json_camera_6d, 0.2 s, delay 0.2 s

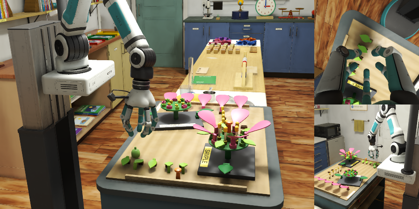R -65 91 1268, -7 97 21, 65 -12 75, 50, tips 0 -33 147, 32 -10 146, 19 26 147, -20 27 147, -32 -10 146. Base. Camera 634, -3 -94 -33
{"arm": {"position": [-0.065, 0.091, 1.268], "rotation": [-0.760, -0.192, 0.620, 0.646, -0.120, 0.754], "gripper": 0.050, "thumb": [0.000, -0.033, 0.147], "index": [0.032, -0.010, 0.146], "middle": [0.019, 0.026, 0.147], "ring": [-0.020, 0.027, 0.147], "little": [-0.032, -0.010, 0.146]}, "base": [0.000, 0.000, 0.000]}

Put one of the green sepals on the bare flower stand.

{"arm": {"position": [-0.068, 0.101, 1.240], "rotation": [-0.876, -0.135, 0.462, 0.478, -0.133, 0.868], "gripper": 0.051, "thumb": [0.000, -0.034, 0.147], "index": [0.032, -0.010, 0.146], "middle": [0.020, 0.027, 0.147], "ring": [-0.020, 0.027, 0.147], "little": [-0.032, -0.010, 0.146]}, "base": [0.000, 0.000, 0.000]}
